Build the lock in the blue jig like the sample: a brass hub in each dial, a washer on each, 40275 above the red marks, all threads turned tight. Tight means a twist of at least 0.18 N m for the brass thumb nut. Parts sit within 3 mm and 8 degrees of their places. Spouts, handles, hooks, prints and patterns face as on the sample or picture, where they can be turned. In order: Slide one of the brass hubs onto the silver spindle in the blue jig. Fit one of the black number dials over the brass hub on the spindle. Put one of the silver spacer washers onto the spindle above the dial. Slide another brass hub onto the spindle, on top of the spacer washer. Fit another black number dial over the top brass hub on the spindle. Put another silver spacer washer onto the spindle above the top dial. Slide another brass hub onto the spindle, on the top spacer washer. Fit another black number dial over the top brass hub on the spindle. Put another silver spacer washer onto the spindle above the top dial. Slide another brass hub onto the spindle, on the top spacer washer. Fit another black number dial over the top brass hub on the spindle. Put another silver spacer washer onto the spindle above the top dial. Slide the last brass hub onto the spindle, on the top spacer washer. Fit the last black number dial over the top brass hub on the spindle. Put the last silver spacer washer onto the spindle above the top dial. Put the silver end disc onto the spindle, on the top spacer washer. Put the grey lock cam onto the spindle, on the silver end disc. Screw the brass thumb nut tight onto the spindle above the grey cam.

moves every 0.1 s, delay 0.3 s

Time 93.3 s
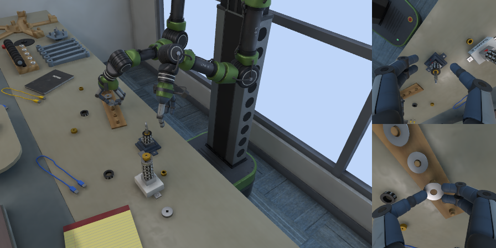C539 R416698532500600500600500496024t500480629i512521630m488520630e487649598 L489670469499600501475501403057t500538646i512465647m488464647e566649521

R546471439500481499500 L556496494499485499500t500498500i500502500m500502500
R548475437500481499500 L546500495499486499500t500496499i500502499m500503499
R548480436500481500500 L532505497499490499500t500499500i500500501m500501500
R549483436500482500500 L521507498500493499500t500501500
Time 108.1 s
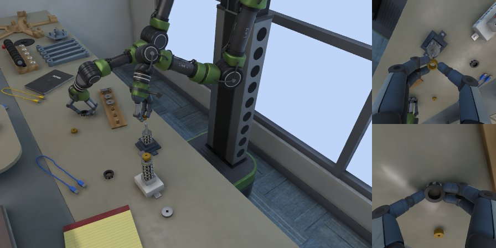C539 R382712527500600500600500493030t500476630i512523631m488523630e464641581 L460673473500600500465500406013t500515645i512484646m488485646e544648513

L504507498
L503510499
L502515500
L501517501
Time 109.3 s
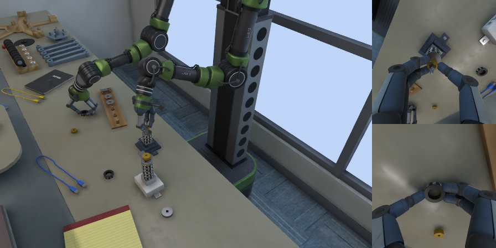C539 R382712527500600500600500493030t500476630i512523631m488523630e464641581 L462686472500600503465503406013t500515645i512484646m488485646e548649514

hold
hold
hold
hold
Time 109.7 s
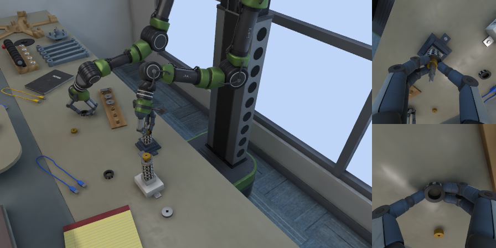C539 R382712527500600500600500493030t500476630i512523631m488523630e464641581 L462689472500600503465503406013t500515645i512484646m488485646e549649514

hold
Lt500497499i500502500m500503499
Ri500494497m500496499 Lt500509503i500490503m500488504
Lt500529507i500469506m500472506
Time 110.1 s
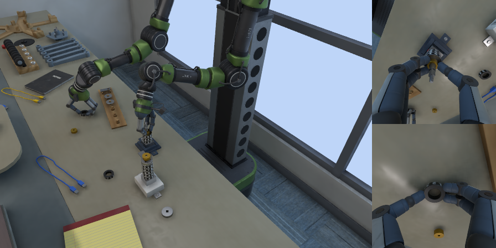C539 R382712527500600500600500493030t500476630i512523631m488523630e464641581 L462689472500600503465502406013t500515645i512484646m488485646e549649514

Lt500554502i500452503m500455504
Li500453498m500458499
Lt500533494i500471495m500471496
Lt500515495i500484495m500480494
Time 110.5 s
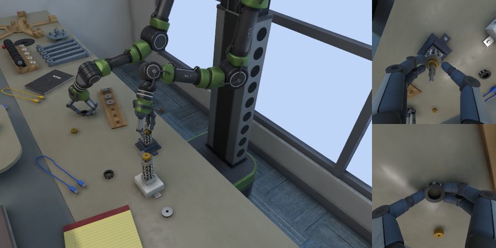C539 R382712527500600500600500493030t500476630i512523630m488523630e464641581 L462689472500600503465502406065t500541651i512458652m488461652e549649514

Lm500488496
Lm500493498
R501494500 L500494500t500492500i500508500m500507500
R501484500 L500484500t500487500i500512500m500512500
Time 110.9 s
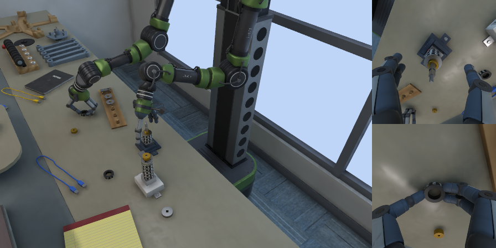C539 R382712527500600500600500493030t500476630i512523630m488523630e464641581 L462689472500600503465502406126t500574646i512427647m488429647e549649514

R505469497500499500500 L504470500t500488500i500511500m500511500
R513455492500498500500 L512456499t500489499i500510499m500510499
R526448482500496500500 L528453497500498500500t500489500i500511500m500511500
R541450471500494500500 L549461494500495500500t500488500i500511500m500511500
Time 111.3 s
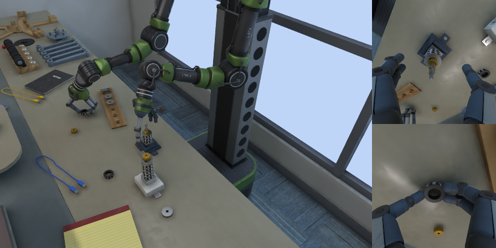C539 R382709527500600500600500494030t500476630i512523630m488523630e465641581 L462686472500600503465502406108t500563646i512438647m488438647e548649514

R553456462500492500500 L567472492499492499500t500488499i500512500m500512500
R560461456500491499500 L579481491499490499500t500488495i500511497m500511496
R564466454500490499500 L582486491499488499500t500494497i500506497m500506497
R565470453500490499500 L583488491499486499500t500494499i500504500m500504500
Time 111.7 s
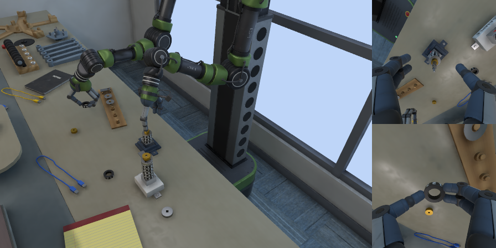C539 R392693519499600500600501499030t500476630i512523630m488523630e470643581 L474673470499600502469502405082t500550645i512450647m488450647e554649516

R566474453500489499500 L579489492499484499500t500498497i500504496m500503496
R566478452500489499500 L574491492499483499500t500497500i500503500m500503500
R567481451500489500500 L564493494499483499500t500495499i500504499m500505499
R568485451500489500500 L555497495499485499500t500499500i500499500m500501500
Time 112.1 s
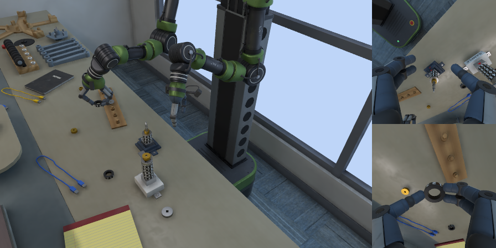C539 R412683505500600500600500510030t500476630i512523630m488523630e476643578 L500669468499600501483501402066t500541642i512458645m488458644e571649524

R568488451500489500500 L542502496499488499500t500497499i500502499m500502499
R568492451500489499500 L529506497499491499500t500495498i500504499m500504499
R565494453500490499500 L517507499t500502499i500500498m500499498
R561497457500491499500 L508505500t500502500i500500499m500499500
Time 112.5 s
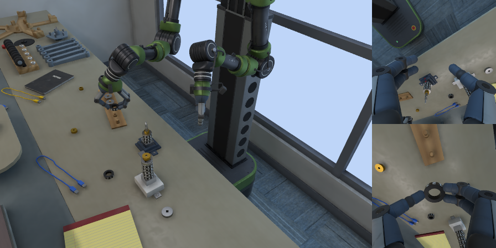C539 R434678490499600500598501522030t500476630i512523630m488523630e481642572 L518668466500600501499501400060t500538641i512461643m488462643e579646534

R553498462499492499500 Lt500505499i500498498m500497498
R545499468499493500500 L501501501m500498499
R535499475499495500500
R526499482 Lt500501500
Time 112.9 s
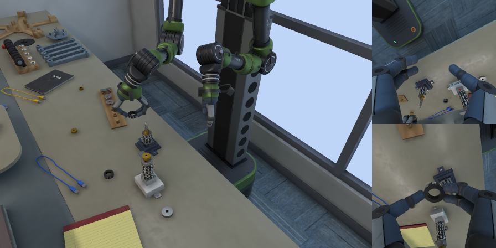C539 R453677476500600501595500532030t500476630i512523630m488523630e486639564 L522669465500600500504500400060t500539640i512462642m488462642e581645537

R517499489500498499500
hold
hold
hold
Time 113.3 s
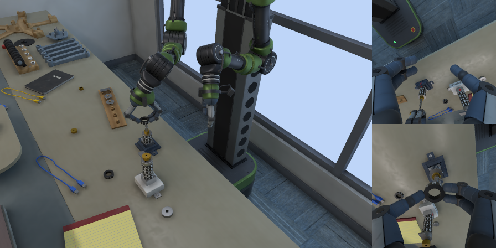C539 R463677469500600500593500536030t500476630i512523630m488523630e489637559 L522670465500600500504500400063t500541639i512461641m488461641e581645537

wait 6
L500499502
R500500502
hold
hold
hold
R498499507500500501500 L500499501
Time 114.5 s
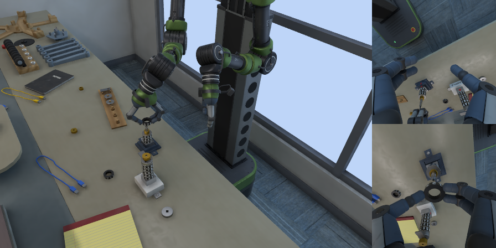C539 R464677468500600500593499537030t500476630i512523630m488523630e489636559 L522670466500600500504500400063t500541639i512461641m488461641e581645537

R496499511
R495501514500501502500
R496503513
R497512510
R499520506
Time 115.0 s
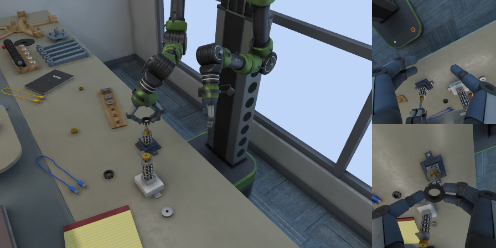C539 R463677470499600500593500537030t500476630i512523630m488523630e489638561 L522670466500600500504500400063t500541639i512461641m488461641e581645537

R500528503
R500532502
R500529501
R500523501
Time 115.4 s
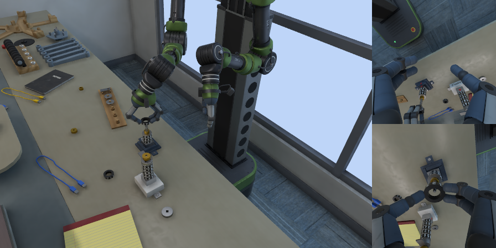C539 R462683472499600501593501536030t500476630i512523630m488523630e489639563 L522669466500600500504500400063t500541639i512461641m488461641e581645537

R501517501
R501513501
R501509502
hold
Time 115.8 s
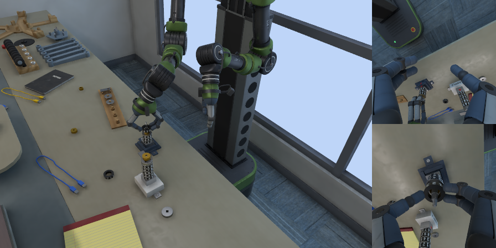C539 R462691472499600501593501536030t500476630i512523630m488523630e489639564 L522670466500600500504500400063t500541639i512461641m488461641e581645537

hold
R500500501
Rt500506497i500495498
hold
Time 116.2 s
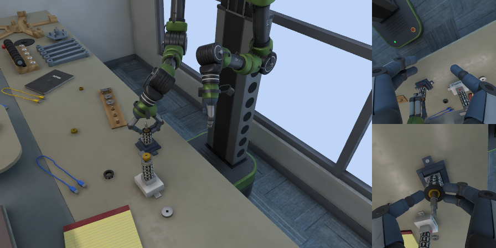C539 R462693473499600501593501536030t500476630i512523630m488523630e490639564 L522670466500600500504500400063t500541639i512461641m488461641e581645537

Rt500505498i500496499m500498500
Rt500501500i500499500m500499500
Rt500499501i500501500m500501500
Rt500497500i500502499m500502499
R500499501t500496500i500503500m500503500
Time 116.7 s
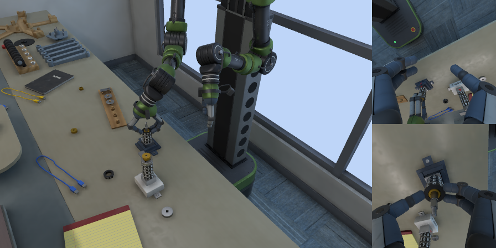C539 R462693472499600501593501536030t500476629i512524631m488523631e489639564 L522670466500600500504500400063t500541639i512461641m488461641e581645537

Rt500496500i500504500m500504500
Rt500495499i500505500m500506500
hold
Ri500503500
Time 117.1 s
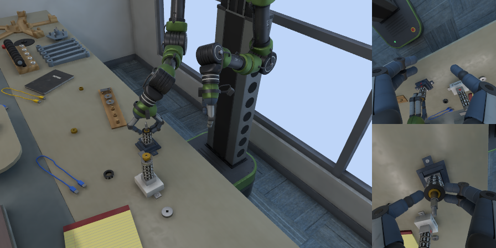C539 R462693472499600501593501536036t500472630i512526630m488526630e489639564 L522670466500600500504500400063t500541639i512461641m488461641e581645537

Rt500499500
R500498501
R500489501
R500477502
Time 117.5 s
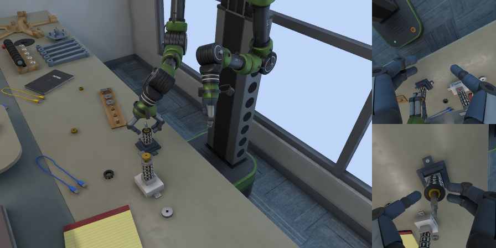C539 R462693472499600501593501536045t500468629i512531630m488531630e489639564 L522670466500600500504500400063t500541639i512461641m488461641e581645537

R499461506
R497451513 L500498502
R492454532500501500500 L497494504500501500500
R486464552500502500500 L491489508500504500500
R482477570500504500500 L477490518500513500500
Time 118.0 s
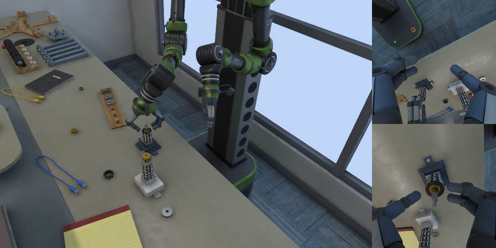C539 R462686473498600500593501536046t500468629i512531630m488531630e489640565 L522670466500600500504500400063t500541639i512461641m488461641e581645537

R479485579500505499500 L462495530500521500500
R479489583501506499500 L449501539500528500500
R478491584501507500500 L441505545500531501500
R478492584501509500500 L438509547500531501500
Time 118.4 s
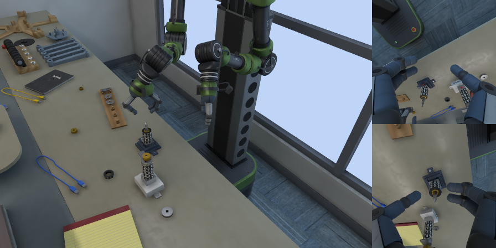C539 R457675488499600500594501534046t500468629i512531630m488531630e489645578 L518667468500600500497500400063t500541639i512461641m488461641e582645533

R478493584501511500500 L437512549500530501500
R479492584500512500500 L436514549501528501500
R479492584500514500500 L436515550501526500500
R479492584500516500500 L436517549501523501500
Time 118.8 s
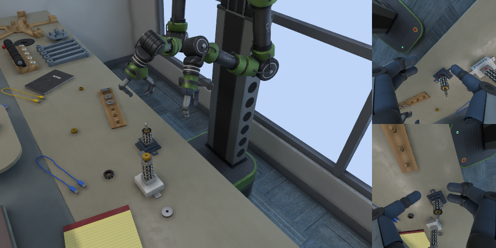C539 R450672514499600500597501526046t500468629i512531630m488531630e491649597 L500669481501600499465500406063t500541639i512461641m488461641e579647524

R479493584501518500500 L437518549500521501500
R480493584501520500500 L437520548501519501500
R481494584501522500500 L437520548501517501500
R481494583501525500500 L438521547501516501500
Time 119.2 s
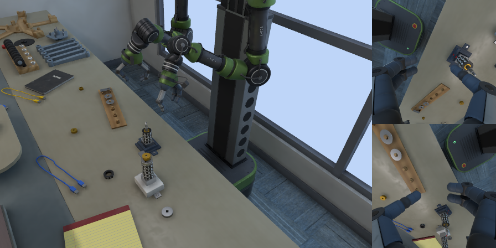C539 R442670540500600499599500511046t500468629i512531630m488531630e498649613 L479674496501600499441500419063t500541639i512461641m488461641e568649518

R481495582501527500500 L438521547501514501500
R482496577501527500500 L438522547500513501500
R484498570501525501500 L437522547500511501500
R487501560501522501500 L438522547500510501500
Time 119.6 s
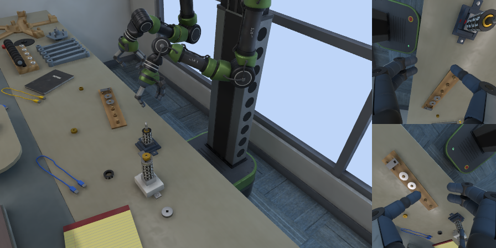C539 R435668566500600499599499487046t500468629i512531630m488531630e509647620 L459680510501600500427500432063t500541639i512461641m488460641e553649518

R490503550501518501500 L438521546501509501500
R493506536501513500500 L439521546501509501500
R496507524501509500500 L440520544501508501500
R498506513 L444519541500506501500
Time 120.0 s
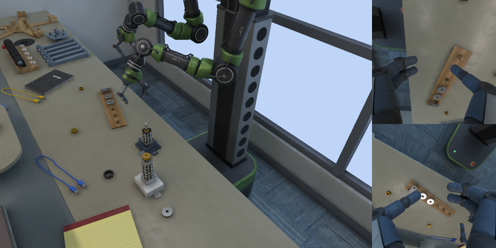C539 R430667587500600499592499461046t500468629i512531630m488531630e516646617 L439688524500600499419500441063t500541639i512461641m488460641e535646522

L450517537500505501500
L459516530501504501500
L467515524501503501500
L478514516
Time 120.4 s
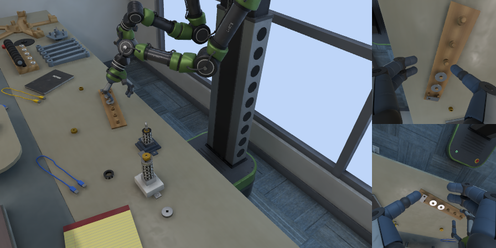C539 R428669595501600500588499453046t500468629i512531630m488531630e518646616 L420694538501600499414500448063t500541639i512461641m488460641e517639528

L486511510
L493508506500501500500
hold
hold
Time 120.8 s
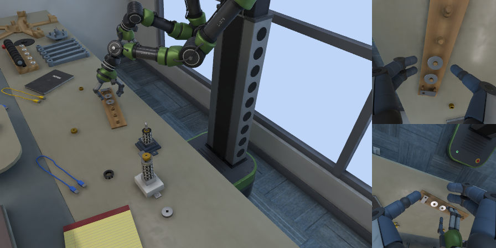C539 R428669595500600500588500452046t500468629i512531630m488531630e518646616 L410699545500600500413500451063t500541639i512461641m488460641e507632532

hold
hold
hold
hold
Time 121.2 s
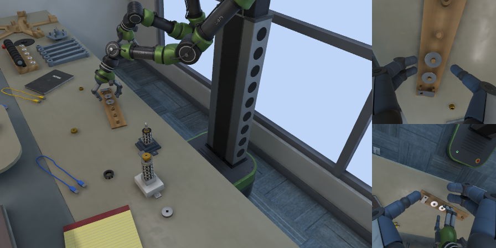C539 R428669595500600500588500452046t500468629i512531630m488531630e518646616 L408701546501600500412500452063t500541639i512461641m488460641e506631532

hold
L501499499
R502499499 L502499498
hold
hold
R502499499
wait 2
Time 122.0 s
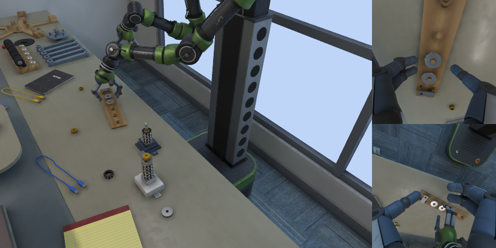C539 R428669595500600500588500452046t500468629i512531630m488531630e518646616 L408701546501600500412500452063t500541639i512461641m488460641e506632532

hold
L502505500t500495493i500505493m500505493
L502512500
L502517500t500495493i500504493m500505493
L502518500t500495495i500504495m500504495
L502516500t500495497i500504497m500504497
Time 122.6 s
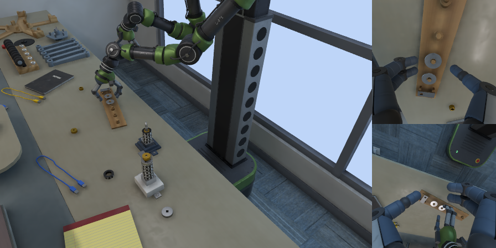C539 R428669595500600500588500452046t500468629i512531630m488531630e518646616 L409702546501600500412500452055t500537635i512465636m488465636e506631532

L502512500t500495498i500505498m500504498
L501507500t500496499m500504499
L501503500500500501500t500494500i500505500m500506500
Lt500495500i500505500m500505500
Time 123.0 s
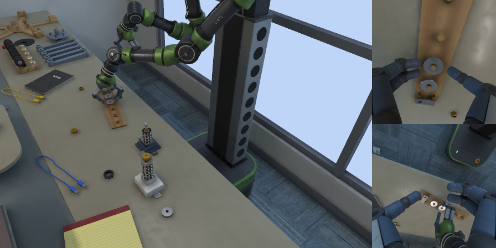C539 R428669595500600500588500452046t500468629i512531630m488531630e518646616 L409708546501600500412500452045t500531630i512470631m488469631e505631533

Lt500495500i500505500m500505500
Lt500495500i500505500m500505500
Lt500495500i500505500m500505500
Lt500500499i500505500m500500499
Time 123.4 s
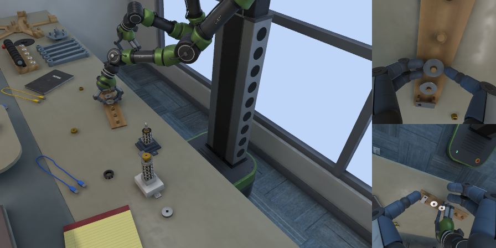C539 R428669595500600500588500452046t500468629i512531630m488531630e518646616 L409709546500600500412500452033t500525630i512475631m488475631e505631533

Lt500498499i500501499m500501499
Lt500496498i500502499m500502499
hold
Li500502499m500503499
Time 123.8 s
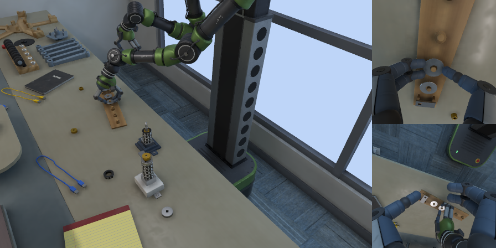C539 R428669595500600500588500452046t500468629i512531630m488531630e518646616 L409709546500600500412500452029t500524629i512478631m488477630e505631533

hold
L502500499i500502499
L502499499t500498500
hold
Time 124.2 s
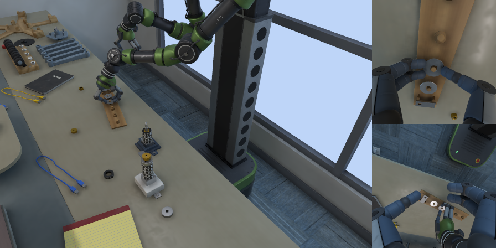C539 R428669595500600500588500452046t500468629i512531630m488531630e518646616 L409708546500600500412500452024t500520628i512479630m488479630e505631533

L502498500i500502500m500502500
Lm500503500
hold
L501497500
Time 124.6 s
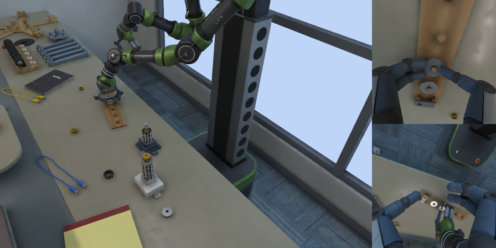C539 R428669595500600500588500452046t500468629i512531630m488531630e518646616 L409708546500600500412500452024t500520629i512479630m488479630e505631532

L501496500t500496498i500503499m500504499
L501494500
L501490500t500495497i500504498
L501482498
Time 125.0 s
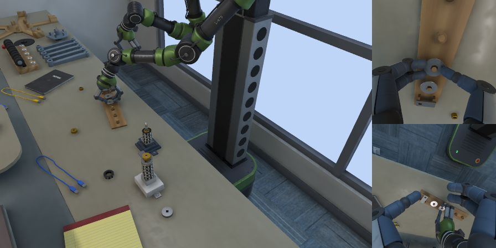C539 R428669595500600500588500452046t500468629i512531630m488531630e518646616 L409708546500600500412500452024t500520629i512480630m488479630e505631532

L506471491500498500500
L512462481500496500500
L524461465500493500500t500497499i500502499m500503499
L534466450500489500500
